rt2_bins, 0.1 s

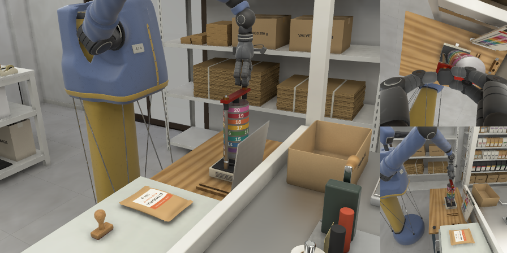R 717 -47 1131, 0 0 -100, 21 -98 0, 24, tips 0 -24 158, 15 23 159, -15 22 160. Base. Camera 1409 -1475 1556, -53 77 -36, 83 55 -4

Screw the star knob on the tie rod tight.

0 128 128 128 128 128 90 239 128 128 128 128 128 128 128 128 128 128 128 128
